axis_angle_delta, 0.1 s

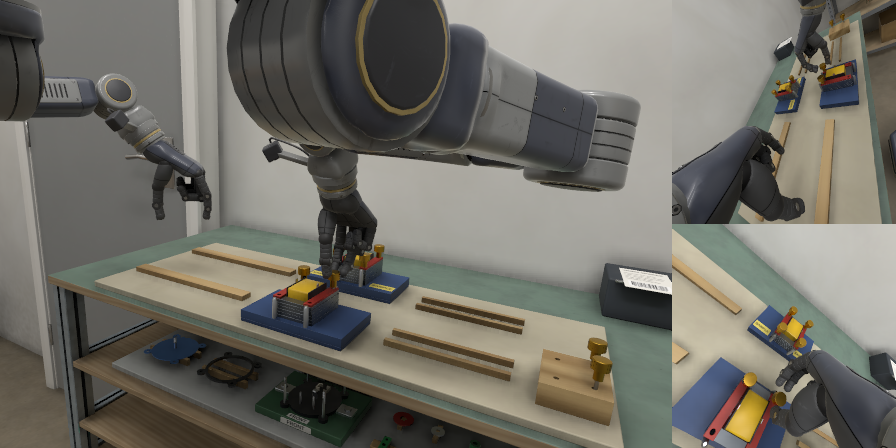R 437 -28 98, -20 0 -98, 98 -1 -20, 27, tips 14 25 125, 24 67 126, 6 68 125, -10 41 62, -21 40 55. L 435 299 144, 0 -1 -100, -64 77 0, 46, tips 15 -5 125, 15 -88 126, 7 -43 74, -10 -40 66, -22 -39 60. Base. Camera -157 -336 329, 86 45 -23, 47 -88 4

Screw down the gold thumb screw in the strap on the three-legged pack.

right position: -0.1 1.4 0.1; rotation: 0.39 0.92 -0.06 0.3; gripper: 2.7; thumb: 0.0 0.0 0.0; index: 0.0 0.0 0.0; middle: 0.0 0.0 0.0; ring: 0.0 0.0 0.2; little: 0.0 0.0 0.1
left position: 0.0 0.0 0.0; gripper: 4.5; thumb: 0.0 0.0 0.0; index: 0.0 0.0 0.0; middle: 0.0 0.0 -0.1; ring: 0.0 0.0 -0.1; little: 0.0 0.0 0.0
base: 0.0 0.0 0.0
